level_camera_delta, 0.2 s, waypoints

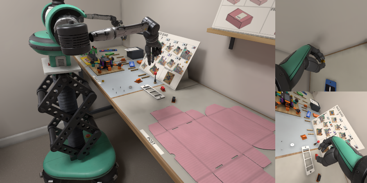R 64 309 916, 1 100 1, 22 -1 97, 23, tips 15 28 124, 23 66 125, 6 66 125, -10 41 66, -21 39 60. L -143 382 1838, 1 100 -1, -72 0 -70, 6, tips 15 -36 124, 23 -58 125, 6 -55 125, -10 -42 56, -22 -42 51. Base. Camera 494, 0 47 88, 100 1 0

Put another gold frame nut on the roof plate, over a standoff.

R500500500500500500501t500500500i500500500m500500500r500500500l500500500 L500496500500500500494t501489497i499506498m501504498r499499500l500500500 B500500500
